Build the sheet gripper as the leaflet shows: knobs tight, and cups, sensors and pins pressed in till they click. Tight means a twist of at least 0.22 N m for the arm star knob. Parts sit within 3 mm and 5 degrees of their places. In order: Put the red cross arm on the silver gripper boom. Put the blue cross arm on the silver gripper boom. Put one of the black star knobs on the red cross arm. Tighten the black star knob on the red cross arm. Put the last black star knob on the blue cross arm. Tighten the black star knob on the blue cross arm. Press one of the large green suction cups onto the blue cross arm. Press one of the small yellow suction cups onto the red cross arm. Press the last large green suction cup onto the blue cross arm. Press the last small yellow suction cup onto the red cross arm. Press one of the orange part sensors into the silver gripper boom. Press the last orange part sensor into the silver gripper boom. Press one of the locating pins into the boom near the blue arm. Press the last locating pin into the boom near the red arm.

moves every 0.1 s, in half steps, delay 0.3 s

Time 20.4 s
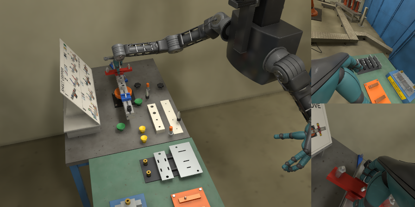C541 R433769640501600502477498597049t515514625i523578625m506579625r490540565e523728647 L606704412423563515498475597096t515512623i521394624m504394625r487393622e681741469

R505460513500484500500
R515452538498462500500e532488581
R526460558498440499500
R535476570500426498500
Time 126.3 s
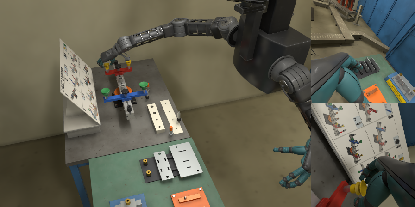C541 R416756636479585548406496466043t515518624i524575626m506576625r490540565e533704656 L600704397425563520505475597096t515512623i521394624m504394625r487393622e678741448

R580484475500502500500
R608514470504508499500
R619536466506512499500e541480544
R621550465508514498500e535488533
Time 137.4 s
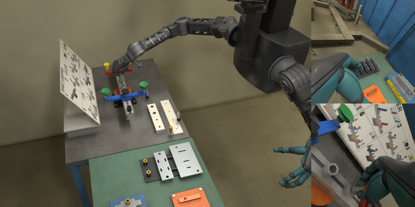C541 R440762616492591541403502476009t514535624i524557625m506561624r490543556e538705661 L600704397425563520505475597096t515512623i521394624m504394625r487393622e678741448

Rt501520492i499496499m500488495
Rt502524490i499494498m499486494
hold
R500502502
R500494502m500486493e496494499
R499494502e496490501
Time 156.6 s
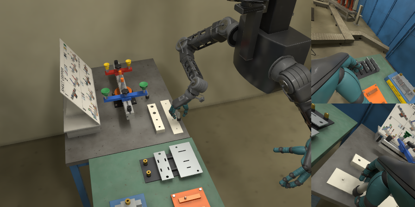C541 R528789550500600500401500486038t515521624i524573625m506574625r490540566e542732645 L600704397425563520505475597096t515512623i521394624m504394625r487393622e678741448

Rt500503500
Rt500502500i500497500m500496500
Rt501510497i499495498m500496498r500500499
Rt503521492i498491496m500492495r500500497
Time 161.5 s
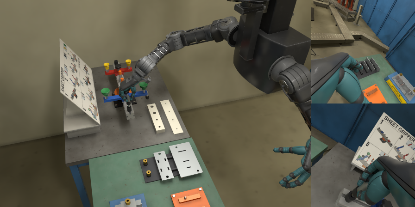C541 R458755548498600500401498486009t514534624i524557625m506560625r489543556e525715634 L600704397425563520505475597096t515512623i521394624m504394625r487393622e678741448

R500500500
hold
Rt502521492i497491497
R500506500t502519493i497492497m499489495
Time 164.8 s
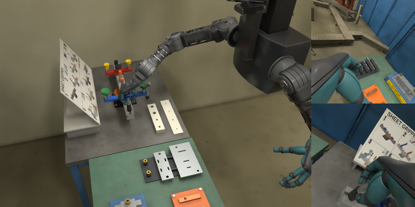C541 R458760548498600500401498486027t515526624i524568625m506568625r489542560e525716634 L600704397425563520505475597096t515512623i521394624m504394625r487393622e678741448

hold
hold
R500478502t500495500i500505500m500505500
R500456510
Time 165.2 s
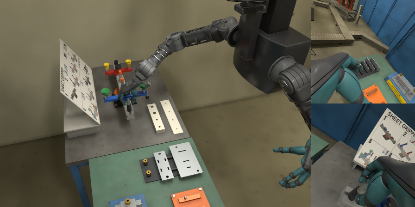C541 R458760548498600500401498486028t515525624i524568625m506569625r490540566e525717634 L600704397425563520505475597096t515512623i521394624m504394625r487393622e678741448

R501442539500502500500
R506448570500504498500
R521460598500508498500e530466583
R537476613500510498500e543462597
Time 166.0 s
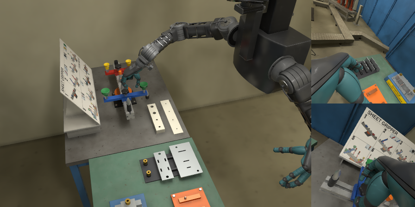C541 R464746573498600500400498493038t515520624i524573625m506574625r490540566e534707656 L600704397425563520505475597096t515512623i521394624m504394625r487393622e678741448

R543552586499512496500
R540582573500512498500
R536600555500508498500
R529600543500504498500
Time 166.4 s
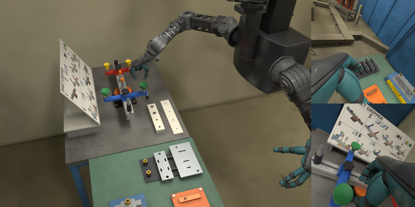C541 R474751594500600499400500503038t515520624i524573625m506574625r490540566e547698672 L600704397425563520505475597096t515512623i521394624m504394625r487393622e678741448

R517584527
R507562513
R503534503
hold
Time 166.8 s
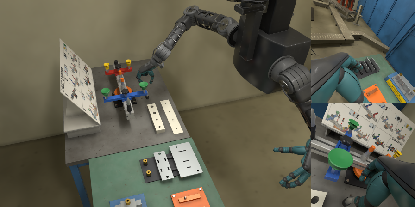C541 R480771603501600499400501507038t515520624i524573625m506574625r490540566e553696676 L600704397425563520505475597096t515512623i521394624m504394625r487393622e678741448

hold
hold
hold
hold
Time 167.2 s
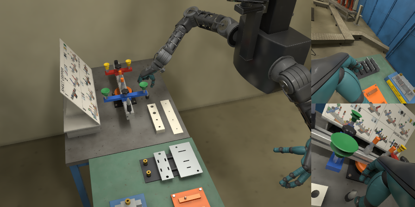C541 R481775604501600499400501507038t515520624i524573625m506574625r490540566e553697676 L600704397425563520505475597096t515512623i521394624m504394625r487393622e678741448

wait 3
R498522499
R498544499
R500556498
R502554500
R502550500
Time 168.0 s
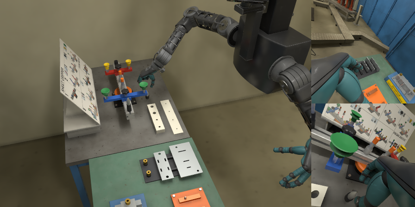C541 R480778604501600499400501507038t515520624i524573625m506574625r490540566e552699675 L600704397425563520505475597096t515512623i521394624m504394625r487393622e678741448

R500542502
R500526500
hold
hold
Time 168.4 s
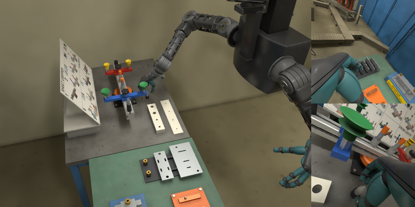C541 R480788603501600499400501507038t515520624i524573625m506574625r490540566e552704673 L600704397425563520505475597096t515512623i521394624m504394625r487393622e678741448

hold
R500500500t500511500i500489500m500489500
hold
Rt500511500i500488500m500488500
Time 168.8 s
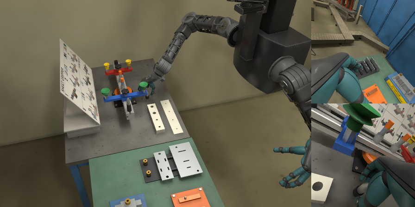C541 R480791603501600499400501507038t515520624i524573625m506574625r490540566e551705673 L600704397425563520505475597096t515512623i521394624m504394625r487393622e678741448

Rt500508500i500495500m500495500
Rt500502500i500496500m500496500
Rt500503499i499497499m500497499
Rt502516494i498491497m499490496r500500498
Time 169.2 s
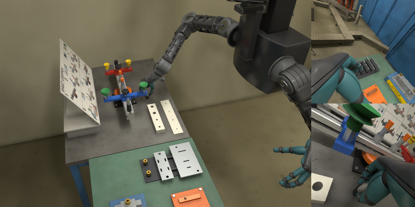C541 R480791603501600499400501507014t515532624i524561625m506561625r490540566e551705673 L600704397425563520505475597096t515512623i521394624m504394625r487393622e678741448

Rt503528487i497486494m499485492r500500497
Rt503526489i498488495m499486493
Rt502523491r500500497
Ri498488496m500486493r500500497
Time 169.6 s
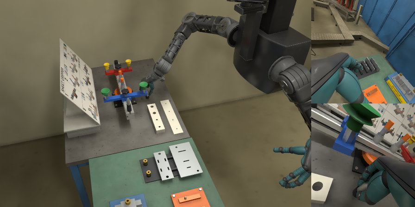C541 R480791603501600499400501507009t516535623i523557624m506560625r490540564e551705673 L600704397425563520505475597096t515512623i521394624m504394625r487393622e678741448

Rt502522491i498489496
Rt501520492i498491497m500487494r500500497
Rt501518493i498492497m499488495
Rt501516494i498493497m499489495r500501497
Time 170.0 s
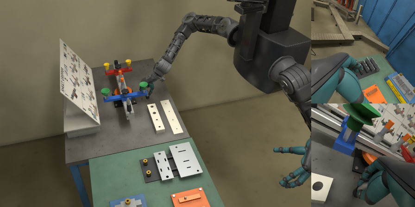C541 R480791603501600499400501507008t516535623i524556625m506560625r490540561e551705673 L600704397425563520505475597096t515512623i521394624m504394625r487393622e678741448

Rt500514495i498494497
R500490502t500513496i498494498m501490496
R499474502r500501499
R495456514
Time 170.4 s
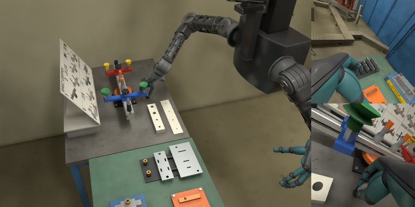C541 R480791603501600499400501507008t515535623i524557624m505560625r490541557e551705673 L600704397425563520505475597096t515512623i521394624m504394625r487393622e678741448

R490442529500502500500
R489444540500504500500t501516494m499490495r500501499
R488456538
R491474525500502500500t501519493i499493497m499488494
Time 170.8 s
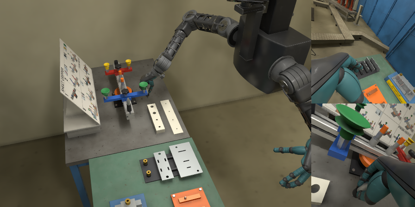C541 R480783606501600499400501507009t515534624i523556625m507560625r490542556e553700675 L600704396425563520505475597096t515512623i521394624m504394625r487393622e678741448

R496488511
Rt501520493i499492497
hold
hold
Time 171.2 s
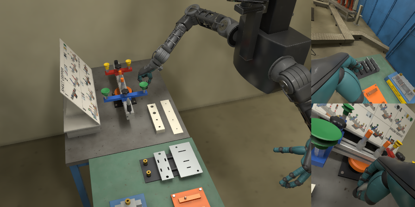C541 R478777612501600499400501509009t515534623i524556624m506560625r490543556e555694678 L600704397425563520505475597096t515512623i521394624m504394625r487393622e678741448

Rt501518493i498494497
R499496502t501516494i498494498
R494482518500502500500i498495498m499489494
R488464538500504498500
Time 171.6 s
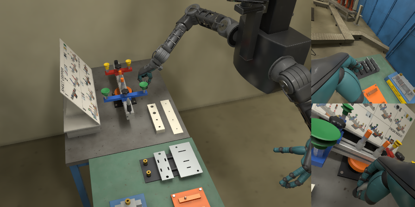C541 R478777612501600499400501509008t515534624i524556624m507560625r490543556e555694678 L600704397425563520505475597096t515512623i521394624m504394625r487393622e678741448

R482444564497508497500i499494498
R479430583497512497500t501517494m499488495
R474422597497516495500t501519493i499493497m500488494
R469422604494518493500
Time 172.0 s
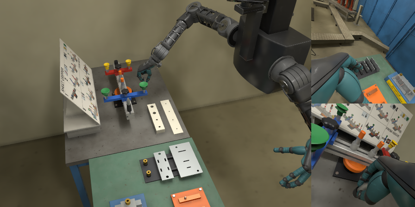C541 R476771619502600498401502512009t515534624i523556625m506560625r490543556e558688680 L600704397425563520505475597096t515512623i521394624m504394625r487393622e678741448

R457426607494518493500t501518493
R448434609494518493500
R432446602496518493500
R413458593497516495500
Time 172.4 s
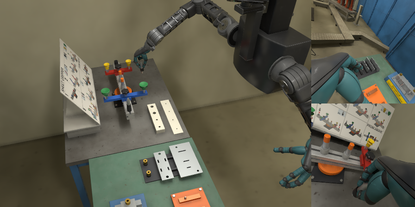C541 R469755640506600494403507524009t515534624i524556624m507560625r490543556e565677683 L600704397425563520505475597096t515512623i521394624m504394625r487393622e678741448

R395476576497514495500
R383488563497510497500t501519493m498486494e413582453
R383506544500506498500e404580432
R388512531e398562417
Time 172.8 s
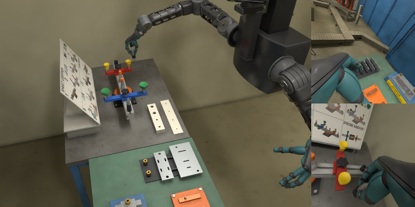C541 R452746659510599490407513534009t515534623i524556624m507560625r490543556e558685680 L600704397425563520505475597096t515512623i521394624m504394625r487393622e678741448

R410528521e413544418
R433526514
R463520507
R484508502
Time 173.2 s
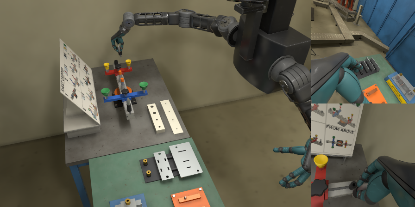C541 R430748666511599488408515536008t515535623i524556624m505559625r490543556e538698664 L600704397425563520505475597096t515512623i521394624m504394625r487393622e678741448

hold
hold
R503508497513500513500
R508516492524500525500
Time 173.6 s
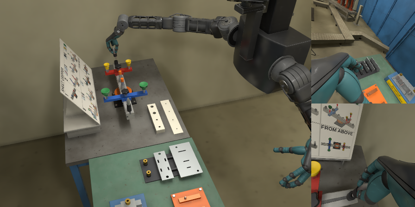C541 R425751667511599489408514536008t515535623i524556624m505559625r490543556e534700658 L600704397425563520505475597096t515512623i521394624m504394625r487393622e678741448

R510516491519500520500
hold
hold
R498498500t500518493i498494498m501488493
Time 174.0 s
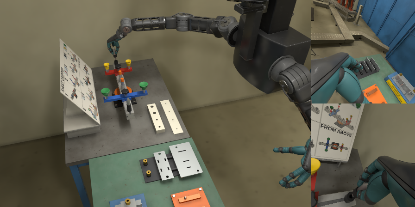C541 R426754666499600501407499537008t515535623i524556624m505559625r490543556e540700666 L600704397425563520505475597096t515512623i521394624m504394625r487393622e678741448

hold
hold
hold
R500500500t501519492m499486493
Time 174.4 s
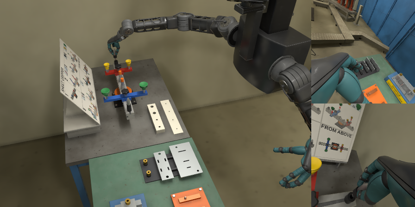C541 R426754666499600501407498537009t515535623i524556624m507560625r490543556e541700666 L600704397425563520505475597096t515512623i521394624m504394625r487393622e678741448

hold
Ri498493497m498485493
Rt502521492
R500498502t502522491i498492497m498484492
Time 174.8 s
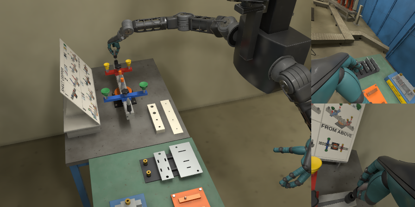C541 R426754666499600501407498537009t514534623i523556624m507560625r490543556e541700666 L600704397425563520505475597096t515512623i521394624m504394625r487393622e678741448

R500500502t503524491i499491497m500484492
R500504500499500502500
R500508498
R502508500499500502500t502521492i498493497m499486493
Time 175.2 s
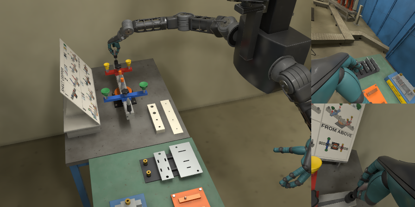C541 R426754666499600501407498537008t514535623i523556624m505560625r490543556e541700666 L600704397425563520505475597096t515512623i521394624m504394625r487393622e678741448

R500510500t501519493i498495498m498487494
R500512502t501517494i498496498m498488494
R500510500t501515494
R500504500t501515495
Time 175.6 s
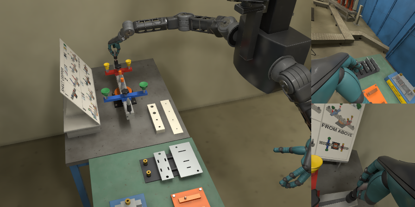C541 R426756666497600500407497537008t515534623i524556625m507560625r490543556e541701666 L600704397425563520505475597096t515512623i521394624m504394625r487393622e678741448

hold
Rt501520493i499493498m500486493
Rt502522491i499492497m500485492
R500506500
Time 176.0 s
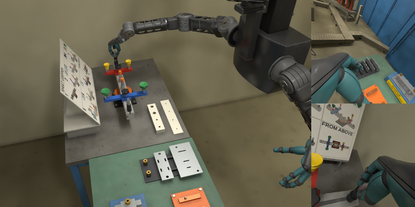C541 R426757666497600500407497537009t515534623i523556624m505560625r490543556e541701666 L600704397425563520505475597096t515512623i521394624m504394625r487393622e678741448

R500518500t501520492i498493497
R502526500
R503530497t501519493i498494498m499486493
R506528499
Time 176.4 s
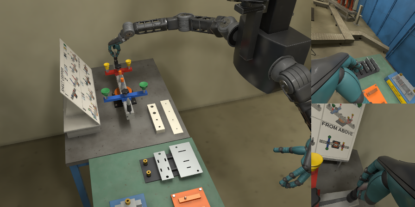C541 R426758666497600500407497537008t515535623i524556624m506560625r490543556e541702666 L600704397425563520505475597096t515512623i521394624m504394625r487393622e678741448

R508532498t502521492
R510530498
R508524498
Rt501523491i499492497m501486493
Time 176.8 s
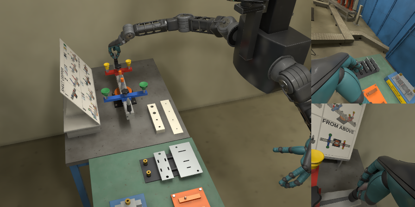C541 R426761666496600499407497537008t515535623i523556624m505559624r490543556e542703666 L600704397425563520505475597096t515512623i521394624m504394625r487393622e678741448

hold
hold
R505514497
R505506497
R503498497
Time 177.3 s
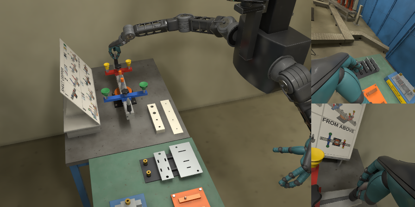C541 R426762666496600500407496538008t516534623i524555624m507559624r490543556e542703666 L599704397425563520505475597096t515512623i521394624m504394625r487393622e678741448

R502492500t499521491i498493497m498485493
R500492500t499520492m498486494
Rt498518493i498494497
hold
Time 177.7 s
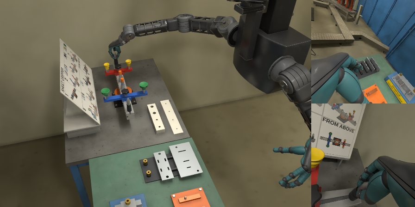C541 R426761666497600500407497537008t516535623i524556625m507560624r490543556e541703666 L600704397425563520505475597096t515512623i521394624m504394625r487393622e678741448

Ri498494498
Rt499513495i499495498m500490495
Rt500505499i500498500m500496499
Rt500499500i500501500m500501500
Rt500497500i500503500m500503500
R500498500t500496500i500505500m500505500
Rt499493500i500510500m500508500r500498504
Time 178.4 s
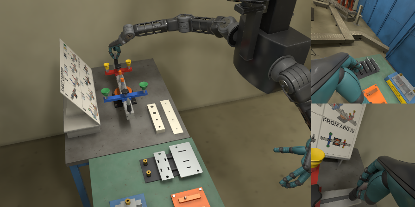C541 R426761666497600500407497537010t516534624i524557625m506561625r490543556e541702666 L600704397425563520505475597096t515512623i521394624m504394625r487393622e678741448

Rm500505500r500497506
Rr500498508
hold
Rr500500504
